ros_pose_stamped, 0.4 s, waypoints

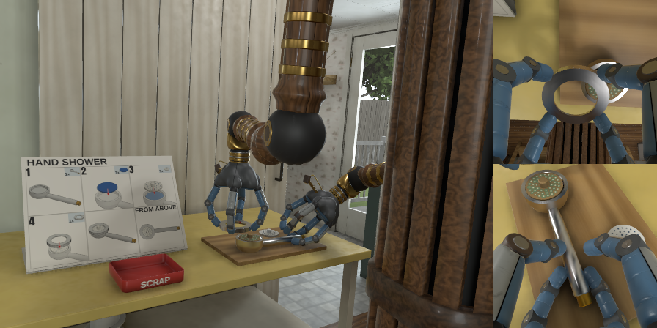R 574 5 46, 10 76 -64, 64 -54 -54, 40, tips 0 -30 179, 30 0 179, 0 30 179, -29 0 179. L 528 206 98, 0 0 -100, 88 -47 0, 86, tips 0 53 178, 52 0 178, 0 -53 178, -54 0 178. Camera -520 546 416, 94 -32 -13, -32 -95 6
right_pose: {position: {x: 0.5738, y: 0.0055, z: 0.0463}, orientation: {x: -0.858, y: -0.289, z: -0.189, w: 0.380}}
right_gripper: {position: 0.0399}
right_thumb: {thumb_x: 0.0000, thumb_y: -0.0298, thumb_z: 0.1792}
right_index: {index_x: 0.0296, index_y: 0.0000, index_z: 0.1787}
right_middle: {middle_x: 0.0003, middle_y: 0.0297, middle_z: 0.1786}
right_ring: {ring_x: -0.0293, ring_y: 0.0005, ring_z: 0.1789}
left_pose: {position: {x: 0.5283, y: 0.2062, z: 0.0983}, orientation: {x: -0.858, y: -0.513, z: -0.002, w: 0.001}}
left_gripper: {position: 0.0860}
left_thumb: {thumb_x: 0.0000, thumb_y: 0.0531, thumb_z: 0.1782}
left_index: {index_x: 0.0518, index_y: -0.0002, index_z: 0.1777}
left_middle: {middle_x: -0.0002, middle_y: -0.0526, middle_z: 0.1782}
left_ring: {ring_x: -0.0539, ring_y: -0.0001, ring_z: 0.1784}

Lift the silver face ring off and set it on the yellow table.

right_pose: {position: {x: 0.5739, y: 0.0057, z: 0.0457}, orientation: {x: -0.859, y: -0.288, z: -0.189, w: 0.379}}
right_gripper: {position: 0.0380}
right_thumb: {thumb_x: 0.0000, thumb_y: -0.0296, thumb_z: 0.1792}
right_index: {index_x: 0.0297, index_y: 0.0000, index_z: 0.1793}
right_middle: {middle_x: -0.0046, middle_y: 0.0284, middle_z: 0.1778}
right_ring: {ring_x: -0.0274, ring_y: 0.0025, ring_z: 0.1779}
left_pose: {position: {x: 0.5094, y: 0.2974, z: 0.0803}, orientation: {x: -0.845, y: -0.534, z: 0.000, w: -0.001}}
left_gripper: {position: 0.0711}
left_thumb: {thumb_x: 0.0000, thumb_y: 0.0421, thumb_z: 0.1752}
left_index: {index_x: 0.0383, index_y: 0.0000, index_z: 0.1738}
left_middle: {middle_x: -0.0008, middle_y: -0.0376, middle_z: 0.1742}
left_ring: {ring_x: -0.0381, ring_y: 0.0006, ring_z: 0.1741}
